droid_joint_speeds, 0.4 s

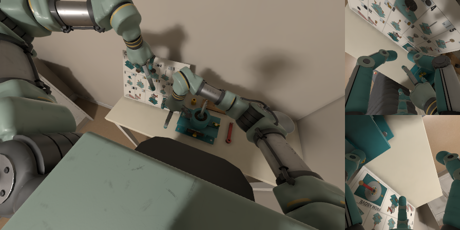R joints 65 -4 -77 88 -143 112 110, 383 151 116, -15 19 -97, -50 83 24, 128, tips 0 -75 145, 61 35 147, -61 35 147. L joints 117 60 -109 123 -124 98 13, 470 299 301, 32 6 -95, 90 -35 27, 78, tips 0 19 146, 17 -10 147, -90 -52 134. Torso joints 480. Base. Camera 90 20 641, 49 20 -85, 37 -93 0

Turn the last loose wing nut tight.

[-0.02, 0.15, 0.00, 0.23, 0.00, 0.03, 0.06, 0.29, 0.000, 0.000, 0.000, 0.000, 0.000, 0.000, 0.000, 0.000, 0.000, 0.01, 0.00, 0.00, 0.01, 0.00, 0.01, 0.01, 0.45, 0.000, 0.000, 0.000, 0.000, 0.000, 0.000, 0.000, 0.000, 0.000, 0.000, 0.000, 0.000, 0.000]
